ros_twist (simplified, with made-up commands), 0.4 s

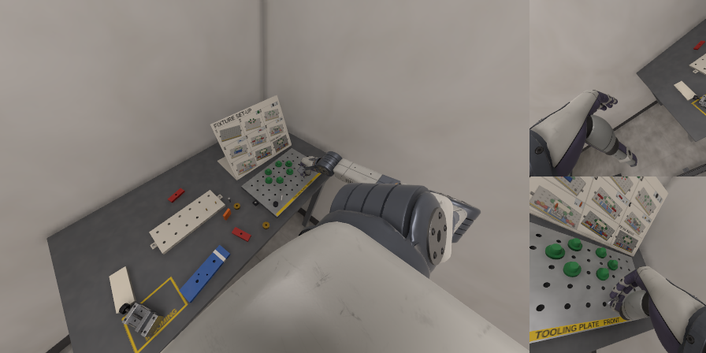R 364 -585 69, 6 -3 -100, 87 -49 6, 0, tips 15 40 124, 24 56 125, 6 55 124, -10 43 56, -22 42 51. L 332 510 484, 0 0 -100, -100 0 0, 96, tips 15 12 123, 21 -106 124, 4 -106 125, -13 -107 122, -28 -104 102. Base. Head -45 50. Camera 104 -55 722, 45 -45 -77, -71 -71 0

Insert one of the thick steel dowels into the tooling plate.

right_twist: {linear: {x: 0.001, y: 0.000, z: -0.022}, angular: {x: 0.00, y: 0.00, z: 0.00}}
right_gripper: {position: 0.000}
right_thumb: {thumb_x: 0.000, thumb_y: 0.000, thumb_z: 0.000}
right_index: {index_x: 0.000, index_y: 0.000, index_z: 0.000}
right_middle: {middle_x: 0.000, middle_y: 0.000, middle_z: 0.000}
right_ring: {ring_x: 0.000, ring_y: 0.000, ring_z: 0.000}
right_little: {little_x: 0.000, little_y: 0.000, little_z: 0.000}
left_twist: {linear: {x: 0.000, y: 0.000, z: 0.000}, angular: {x: 0.00, y: 0.00, z: 0.00}}
left_gripper: {position: 0.096}
left_thumb: {thumb_x: 0.000, thumb_y: 0.000, thumb_z: 0.000}
left_index: {index_x: 0.000, index_y: 0.000, index_z: 0.000}
left_middle: {middle_x: 0.000, middle_y: 0.000, middle_z: 0.000}
left_ring: {ring_x: 0.000, ring_y: 0.000, ring_z: 0.000}
left_little: {little_x: 0.000, little_y: 0.000, little_z: 0.000}
cmd_vel: {linear: {x: 0.000, y: 0.000}, angular: {z: 0.000}}
head: {pan: 0.00, tilt: 0.00}
